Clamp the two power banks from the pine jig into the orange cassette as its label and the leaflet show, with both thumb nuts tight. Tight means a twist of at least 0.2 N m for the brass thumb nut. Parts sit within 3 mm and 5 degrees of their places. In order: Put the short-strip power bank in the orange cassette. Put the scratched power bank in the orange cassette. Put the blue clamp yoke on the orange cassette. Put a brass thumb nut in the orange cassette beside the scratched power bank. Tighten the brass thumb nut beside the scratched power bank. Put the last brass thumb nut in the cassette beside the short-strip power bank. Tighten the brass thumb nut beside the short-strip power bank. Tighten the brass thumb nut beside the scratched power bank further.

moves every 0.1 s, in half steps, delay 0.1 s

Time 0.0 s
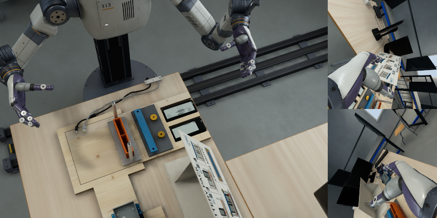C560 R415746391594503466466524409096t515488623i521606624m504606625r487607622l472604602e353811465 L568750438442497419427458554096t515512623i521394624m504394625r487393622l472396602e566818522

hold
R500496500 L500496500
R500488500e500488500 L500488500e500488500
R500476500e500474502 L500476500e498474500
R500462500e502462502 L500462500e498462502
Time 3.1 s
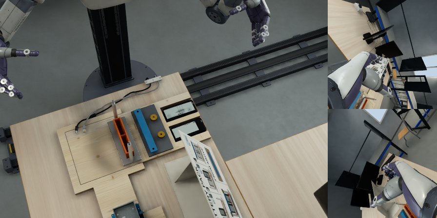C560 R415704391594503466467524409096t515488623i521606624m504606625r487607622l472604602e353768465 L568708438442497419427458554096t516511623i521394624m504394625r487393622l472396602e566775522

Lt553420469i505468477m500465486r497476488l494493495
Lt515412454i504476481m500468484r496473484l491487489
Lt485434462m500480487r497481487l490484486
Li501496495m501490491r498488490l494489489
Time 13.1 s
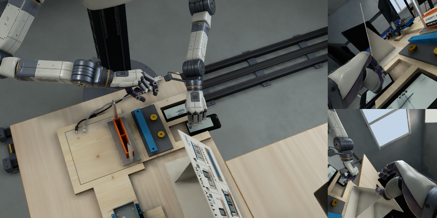C560 R495762411559575470580450532032t515524624i524570625m506570625r490540566l479539560e369751433 L536822413502587450497550587000t522456580i518455623m506456574r490460566l478461560e550789539

L551456520
L553472520
L547484519
L530494513
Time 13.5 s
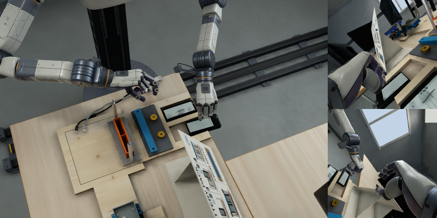C560 R495762411559575470580450532032t515524624i524570625m506570625r490540566l479539560e369750433 L547813418502587450498550587000t521456580i518455624m506456574r490460566l478461560e562782544

hold
hold
hold
Lt499499502i499495502m500500501
Lt499501516i499487504m499499512r500501505l500500501
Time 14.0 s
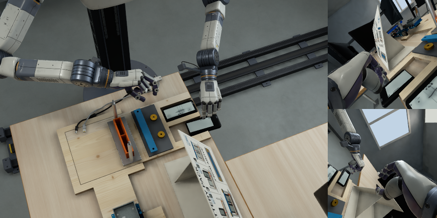C560 R495762411559575470580450532032t515524624i524570625m506570625r490540566l479539560e369750433 L548813418502587450498550587000t521456580i518454624m506456574r490460566l478461560e563781544

Lt497517537i499462505m498490532r499499524l501503514
Lt495545541i501454502m498461546r498473550l499490538
Lt495551526i503459498m498441537r498446549l495457546
Li504477496m500449517r498437528l493435527
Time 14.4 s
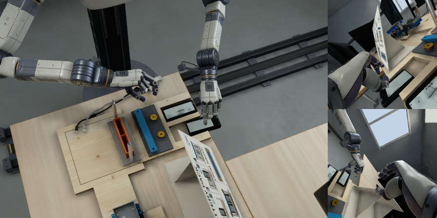C560 R495762411559575470580450532032t515524624i524570625m506570625r490540566l479539560e369750433 L548813418502587450498550587044t517483623i517413629m504435617r489449607l477460588e563781544

Lt499518498i503486497l496446504
Lt500508498m500491499r500484498l499477495
Lt500504499m500497500r500494499l501493497
Ll500496498
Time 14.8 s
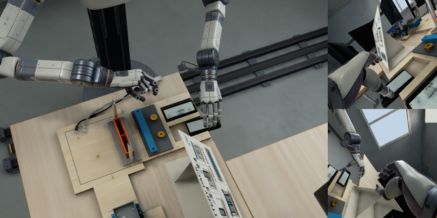C560 R495762411559575470580450532032t515524624i524570625m506570625r490540566l479539560e369750433 L548813418502587450498550587096t515511623i521395624m504395625r487396622l472400604e563781544

L502500500502498500500t500499501i500501501m500502500r500500499l500497499
L506506499512492499500m500502500r500502500
L510510499522486499500t500495501i500505501m500505500r500504500l500502501
L514514498532482498500t500494502i500507502m500502501r500504500l500503502
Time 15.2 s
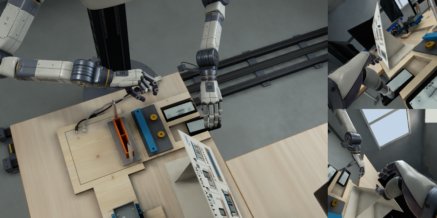C560 R495762411559575470580450532032t515524624i524570625m506570625r490540566l479539560e369750433 L549814419504589455495545589096t515511623i521396625m504396625r487395622l472397603e563781544

L518516498538478497500t500498501i500503501m500501500
L518520498542476497500t500496500i500504500m500505500r500505500l500501501
L518522498542476497500m500509500r500505500l500503501
L520524498542476497500t500497500m500505500r500505500l500504502
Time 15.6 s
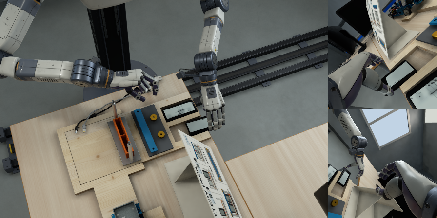C560 R495762411559575470580450532032t515524624i524570625m506570625r490540566l479539560e369750433 L553818419510598480481521596089t515505625i521403626m504400625r487401622l472400605e562781535

L518526498536480498500t500496500i500503500m500505500r500504500l500504502
L512534499524486497500t500495501i500502501m500501500r500503500
L506540499514492498500t500499500i500501500r500501500
L502540502t500497500i500503500m500505500r500505500l500504502
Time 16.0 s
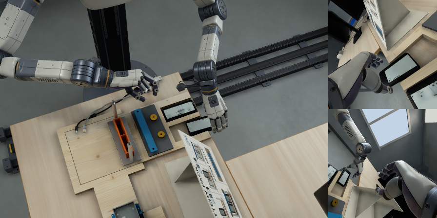C560 R495762411559575470580450532032t515524624i524570625m506570625r490540566l479539560e369750433 L556824420513599503469501595080t515500625i521405626m504406626r487406622l472405607e559782524

L500532500i500502499r500505500
L500520500t500497500i500503500r500505500l500504501
Lt500497500i500504500m500505500r500505500l500507501
Lt500497500i500505500m500505500r500505500l500507501
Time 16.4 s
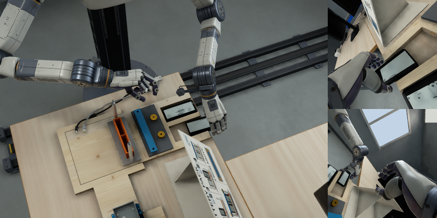C560 R495762411559575470580450532032t515524624i524570625m506570625r490540566l479539560e369750433 L556830420513599505469500595073t515498625i521408626m504411625r488411622l472410609e557783523

Lm500505500r500505500l500506500
Lt500502500i500504500m500505500r500505500l500505500
Li500504500m500505500r500505500l500504500
Li500504500m500505500r500505500l500505500
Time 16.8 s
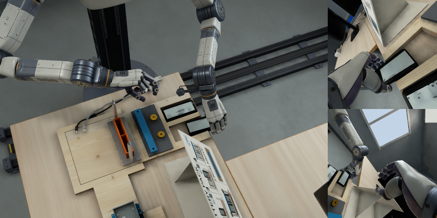C560 R495762411559575470580450532032t515524624i524570625m506570625r490540566l479539560e369750433 L556830420513599504469500595067t515497625i521414626m504417626r488418622l472418609e557783523

Lt500502500i500504500m500505500r500505500l500505500
Li500504500m500499500r500505500l500505500
Lt500501500i501505500r500505500l500505500
Lt500501500i501505500r500499500l500505500
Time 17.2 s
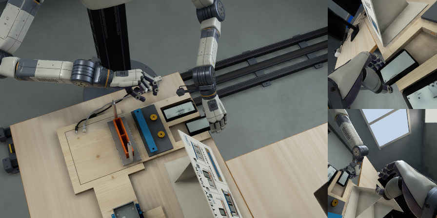C560 R495762411559575470580450532032t515524624i524570625m506570625r490540566l479539560e369750433 L556830420513599504469500595066t515500625i521419626m504420626r487423622l472424609e557783523

Li500505500r500499500l500505500
Lt499499500i500501500m500501500r500501500l500497500
Lt500487501i500506499m500504499l500495500
Lt500475500i500511498m500507498r500503499
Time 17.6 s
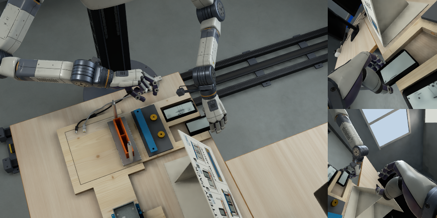C560 R495762411559575470580450532032t515524624i524570625m506570625r490540566l479539560e369750433 L556830420513599504469500595066t515501625i521422626m504419626r487423622l472427609e557783523

Lt501469499i499515497m500508498r500504499
Lt501471499r500505499
Lt502471498i499517497m500507499l500501500
hold
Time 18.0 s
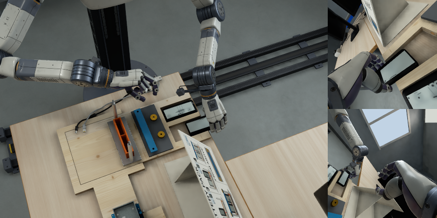C560 R495762411559575470580450532032t515524624i524570625m506570625r490540566l479539560e369750433 L556830420513599504469500595061t515497625i521422625m504422625r487424621l472424609e557783523

hold
R504502500 L500490500m500506499
R506506501 L500478500
R508508503 L500462500e514490498
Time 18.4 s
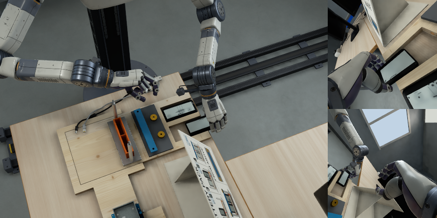C560 R496762411559575470580450532032t515524624i524570625m506570625r490540566l479539560e369751433 L556829420513599505469500595060t516497625i521422625m504422625r487424621l472425609e557783523

R510510503 L496452500498500504500t499472498e516488498
R513512505 L484446500494500517500e513492505
R517514504 L470452502488498532500e508498515
R519516506 L462460503485496542500
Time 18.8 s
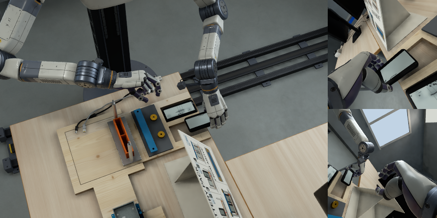C560 R498765411559575470580450532032t515524624i524570625m506570625r490540566l479539560e371752433 L554820420506600502469500595060t516497625i521422625m504422625r487424621l472425609e560781523

R521518506500500502500 L458466503483498546500
R523522507 L456468501482498549500
R523522505 L454470502482498549500
R523522505 L454472502482496551500
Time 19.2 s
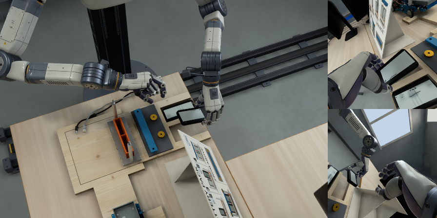C560 R502768412558575470581450532032t515524624i524570625m506570625r490540566l479539560e375755433 L545813420475596490467501594061t516497625i521422625m504422625r487424621l472425609e560782528

R521520506 L454472504482496551500
R519518506e518508498 L454472504482496549500
R517516504 L454474504482498549500
R514512502498500500500 L456476501483498546500
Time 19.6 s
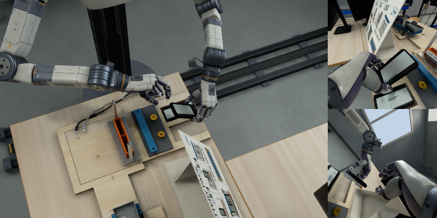C560 R506772413558576470581451532032t515524624i524570625m506570625r490540566l479539560e379757433 L534807420445581478464501593061t515497625i521422625m504422625r487424621l472425609e556785534

R512510503 L462478501485498540500
R510508503 L470484502488498532500
R508508503 L478490503493498523500
L488494501495500513500
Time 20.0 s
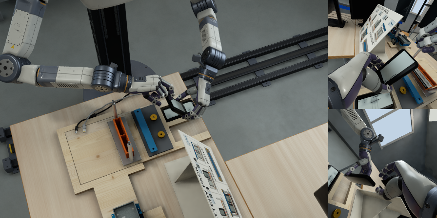C560 R509774414558575469581451532032t515524624i524570625m506570625r490540566l479539560e382759433 L526803420427562471463500593061t515497625i521422625m504422625r487424621l472425609e552788538

hold
hold
hold
R506510501504498503500
R513524505507498507500
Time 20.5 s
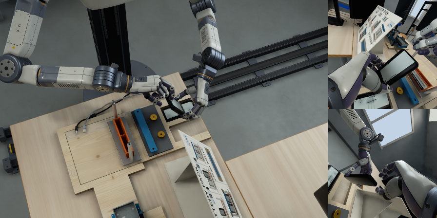C560 R509775414558575469581451532032t515524624i524570625m506570625r490540566l479539560e382759433 L525802420425559470463500593061t515497625i520422625m504422625r487424621l472425609e551789539

R517532506
R517536508502500504500t500504500i500495500m500496500
R515534510
R513530508t500504500i500495500m500496500 L500498500t499472498i500517497
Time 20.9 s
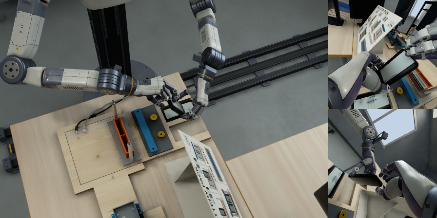C560 R512781415556578473582453532030t515524624i524569625m506569625r490540566l479539560e386761433 L525802420425559470463500593061t515497625i520422625m504422625r487424621l472425609e551789539

R509520505t500503500i500495500m500496500
Rt500503500i500495500m500496500
Rt500503500i500495500m500496500
Rt500503500i500501500m500496500
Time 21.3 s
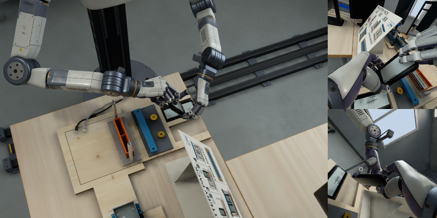C560 R514785416556578473582453532020t515529624i524563626m506564625r490540566l479539560e388764434 L525802420425559470463500593061t514497625i521422625m504422625r487424621l472425609e551788539

Rt500503500i500501500m500496500
Rt499503500m500495500 Lt502472498r501504500
Rt499500500i500498500m500499500l500500499
Rt500506498i499495499m500498498r500500498l500500498
Rt501512496i499493498m500495497r500500497l501500497
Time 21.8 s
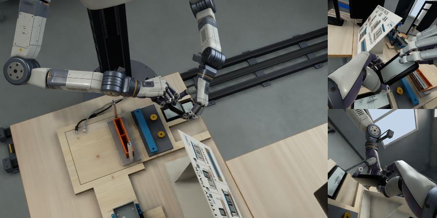C560 R514785416556578472582453532014t515532624i524562626m506560626r490540566l479539560e388764434 L525802420425559470463500593061t514497625i521422626m504422625r487423622l472425609e551789539

Rt501513496i499493498m500493497r500500497
Rt501513496i499492497m500492497r500500497l501501497
Rr500500497 Lt501486500i500509499m500503499r500502500
Rr500500497l500500498 Lt501500500i500500501m500501500r500501500
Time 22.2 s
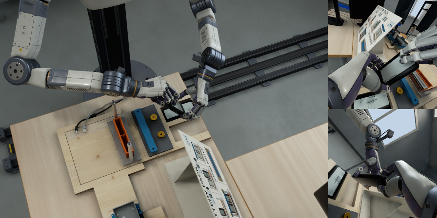C560 R514785416556578472582453532011t515534623i524560625m507560625r490540562l479540556e388764434 L525802420425559470463500593061t514498625i521422626m504422625r487423622l472425609e551789539

Ri499493498r500500497l500500498 Lt500502500i500498500m500498500r500498500l500498500
Rl500500498 Lt500504500i500496499m500496500r500495500l500495500
Rr500501497l500501498 Lt500505500i500488499m500488500r500491500l500488500
Li500487500m500488500r500486500l500484498
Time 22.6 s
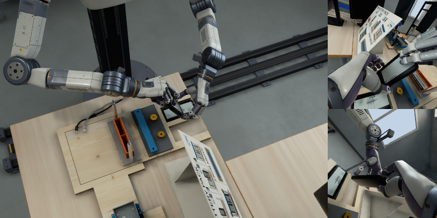C560 R514785416555579472582453531011t515534624i524559625m507560625r490540559l479540554e388764434 L525802420425559470463500593068t514502625i521419625m504419625r487420622l472421609e551788539

Ri499494498l500501498 Lt501499500i500491500
Rr500501498 Lt501495500
Lt501494500
hold
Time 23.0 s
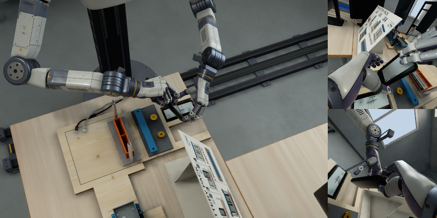C560 R514785416555579472582453531011t515534624i524559625m507560625r490541557l478541551e388764434 L525802420425559470463500593078t515501625i521408625m504408625r487408622l472407607e551788539

Rt502513496r499502499l500501499
hold
R494498499e491490495 Lt500503500i500497500m500497500r500497500l500497499
R481496494
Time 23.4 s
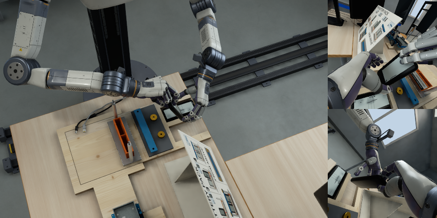C560 R514785416555579472582453532011t515534624i524559625m507560625r490543555l478542551e388764434 L525802420425559470463500593076t515498625i521408625m504408625r487407622l472407607e551788539

R466496484498500502500 Lt500503500r500497500
R453494478498498504500
R446490468493500511500
R447488460489500522500
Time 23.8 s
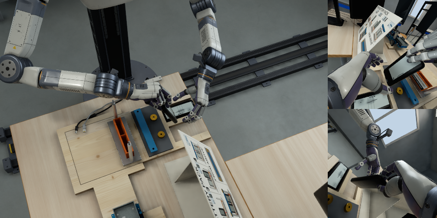C560 R507784413554579472583455532011t515534624i524559625m507560625r490543555l478542550e382760433 L525802420425559470463500593082t515502625i521405625m504405625r487404622l472404606e551788539

R450484456486500530500 L496502502499502494500
R452482453484500534500 L491504505494504485500
R452482451482500536500e493450475 L483508508489508473500
R450484452482500536500e495450476 L477510511485512463500
